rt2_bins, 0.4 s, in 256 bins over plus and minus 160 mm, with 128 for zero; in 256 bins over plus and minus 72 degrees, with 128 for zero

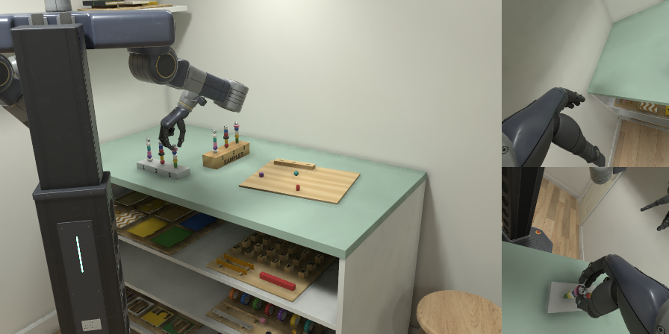R 474 -249 122, 0 0 -100, -31 95 0, 21, tips 15 29 124, 24 64 125, 7 65 125, -10 40 66, -22 39 59. L 496 182 245, 0 0 -100, -100 0 0, 96, tips 15 12 123, 21 -106 124, 4 -106 125, -13 -107 122, -28 -104 102. Base. Camera -1255 -245 683, 92 -15 -36, -17 -98 -2

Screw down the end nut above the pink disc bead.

0 129 128 129 128 128 197 240 128 135 129 128 120 129 128 121 128 128 128 128 128 128 128 128 128 128 128 128 128 0 128 128 128 128 128 128 128 128 128 128 128 128 128 128 128 128 128 128
